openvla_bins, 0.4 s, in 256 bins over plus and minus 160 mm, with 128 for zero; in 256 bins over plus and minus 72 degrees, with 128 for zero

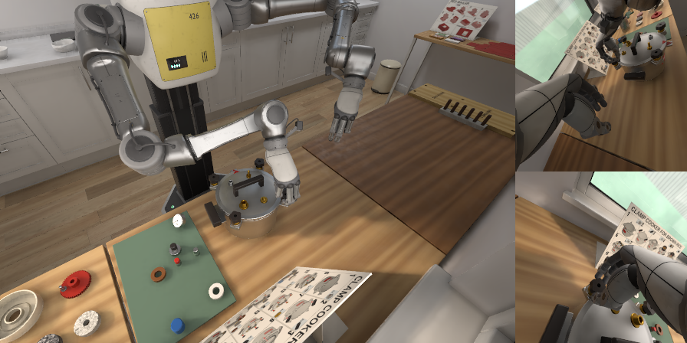R 82 67 704, -1 70 72, 31 68 -66, 27, tips 15 28 134, 26 72 135, 6 70 135, -11 44 64. L 260 -129 800, -2 71 71, 30 -67 68, 32, tips 15 -27 135, 26 -74 136, 7 -75 136, -11 -43 71. Base. Camera 703, 2 -71 -71

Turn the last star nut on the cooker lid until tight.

128 128 128 128 129 129 75 128 123 128 128 132 128 128 132 128 128 128 128 128 128 128 128 128 128 78 128 128 128 128 128 128 128 128 128 128 128 128 128 128 128
